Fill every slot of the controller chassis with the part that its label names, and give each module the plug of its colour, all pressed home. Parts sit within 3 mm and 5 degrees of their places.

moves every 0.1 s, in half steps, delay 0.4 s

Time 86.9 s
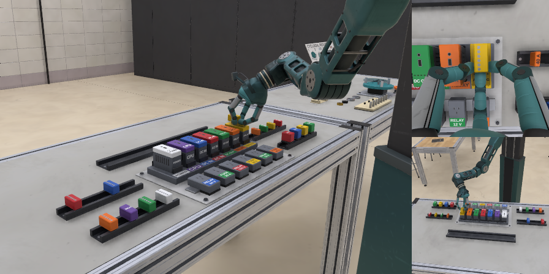C518 R528588561468591527591522535010t500482652i518510652m499501645e573540486

Rt500495501i504502501m485509505
R500502500498500498500i500500501m485509506
R498500502491498490500m484509506
R494496506485498481500m483510506
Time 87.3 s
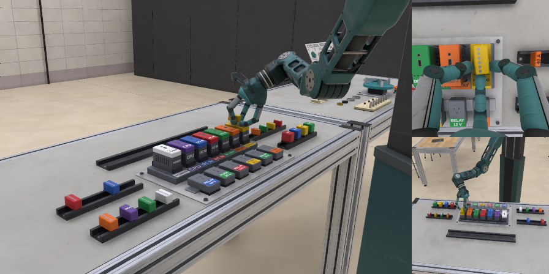C518 R528588561468591527591522535027t500474651i524514652m489506647e573540487

R490492509481498475500m483510505
R490492509481496477500m485509504
R494494506487498485500
hold
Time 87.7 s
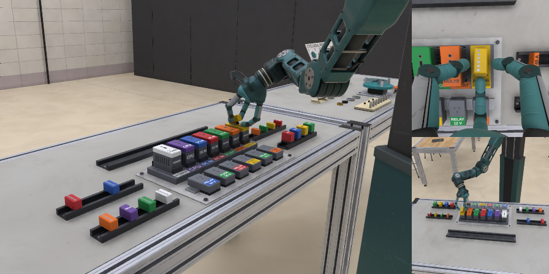C518 R528586562472593524592519535037t500471652i526515653m481511650e571536491

Rm497501501
Rt500502501i497498500m502499500
Rt500508501i492495500m510494499
R500500502t500512500i489494500m514492498
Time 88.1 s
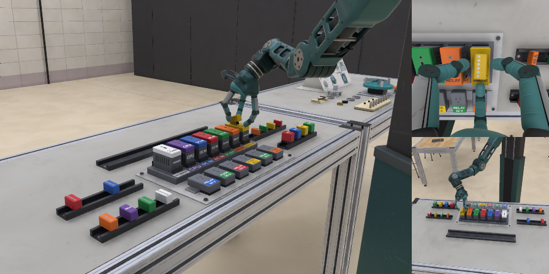C518 R526585563483598513593511535047t500471652i525515653m468519654e567528497

Rt500509499i493496499m514492498
Rt500507500i494497500m513493499
Rt500508496i489494494m509495495
Rt500523487i471483479m525486482
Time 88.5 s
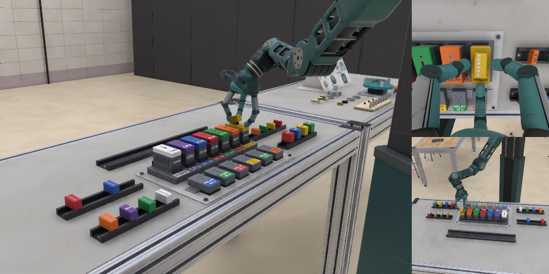C518 R527585563484598513593511535042t500474653i522513653m469518654e567528497

Rt500527483i466481473m529484477
Rt500523486i470483478m524486484
Rt500526484i467481474m525486483
Rt500527483i466480473m521488485
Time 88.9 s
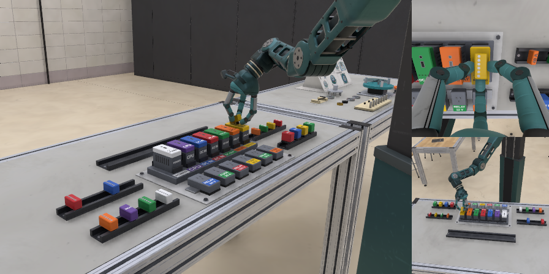C518 R526585563484598513593511535022t500482653i517510654m483510653e567528497

Ri466480472m522488484
Ri466479472
Ri466479472m522488485
Ri466479472
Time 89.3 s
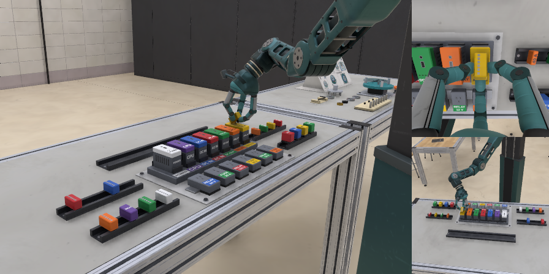C518 R526585563484598513593511535015t500483652i515509652m488507648e567528497

Ri466479472
Ri466478472m521488485
Ri467478471
Rt501527482i467478471
Rt501527482i467478471
Rt501527483i467478472
Rt501525485i470479475m518490488
Rt501519489i477482482m511494494
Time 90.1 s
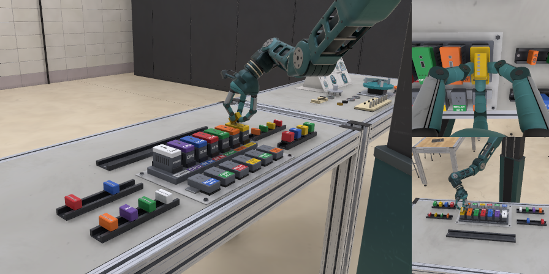C518 R526585563484598513593511535015t500483652i515509652m488507649e567528497

Rt501515492i481484487m506497498
Rt501513494i485486490m502500500
Rt501512495i487487491m499501501
Rt501510495i488488492m498502501
